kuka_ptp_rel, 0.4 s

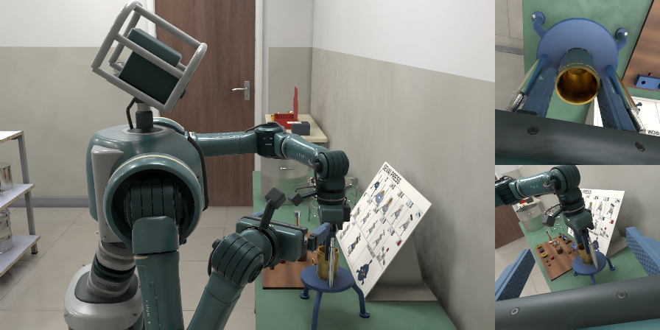R joints 2 21 57 139 -68 93 -22, 301 -279 324, 60 79 -7, 80 -61 -3, 110. L joints 93 2 -90 80 -87 90 -114, 442 -70 165, 0 0 -100, 21 98 0, 49. Torso joints 366. Base. Camera 88 -1098 655, 15 96 -26, 99 -15 0

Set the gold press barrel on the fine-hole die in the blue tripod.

L: PTP_REL {A1 -0.60, A2 0.06, A3 0.70, A4 -0.01, A5 -0.59, A6 0.52, A7 -45.58}
L: GRIP(38.7)
